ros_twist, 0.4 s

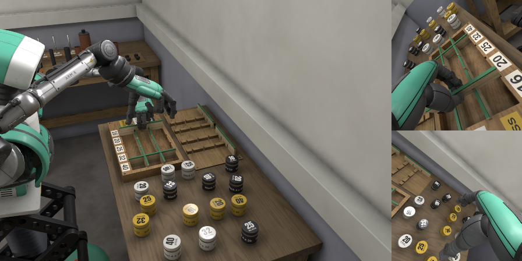R 429 -222 1189, 0 0 -100, 100 0 0, 96, tips 15 -12 123, 24 105 124, 6 106 125, -10 40 67, -22 39 60. L 464 172 926, -1 -4 -100, 0 100 -4, 1, tips 15 -37 124, 24 -54 126, 7 -54 126, -10 -43 56, -22 -42 51. Base. Camera 280 -1004 1642, 29 80 -54, 94 -34 -1

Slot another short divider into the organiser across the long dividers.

right_twist: {linear: {x: 0.000, y: 0.000, z: 0.000}, angular: {x: 0.00, y: 0.00, z: 0.00}}
right_gripper: {position: 0.096}
right_thumb: {thumb_x: 0.000, thumb_y: 0.000, thumb_z: 0.000}
right_index: {index_x: 0.000, index_y: 0.000, index_z: 0.000}
right_middle: {middle_x: 0.000, middle_y: 0.000, middle_z: 0.000}
right_ring: {ring_x: 0.000, ring_y: 0.000, ring_z: 0.000}
right_little: {little_x: 0.000, little_y: 0.000, little_z: 0.000}
left_twist: {linear: {x: 0.001, y: 0.000, z: -0.023}, angular: {x: 0.00, y: 0.00, z: 0.00}}
left_gripper: {position: 0.000}
left_thumb: {thumb_x: 0.000, thumb_y: 0.000, thumb_z: 0.000}
left_index: {index_x: 0.000, index_y: 0.000, index_z: 0.000}
left_middle: {middle_x: 0.000, middle_y: 0.000, middle_z: 0.000}
left_ring: {ring_x: 0.000, ring_y: 0.000, ring_z: 0.000}
left_little: {little_x: 0.000, little_y: 0.000, little_z: 0.000}
cmd_vel: {linear: {x: 0.000, y: 0.000}, angular: {z: 0.000}}
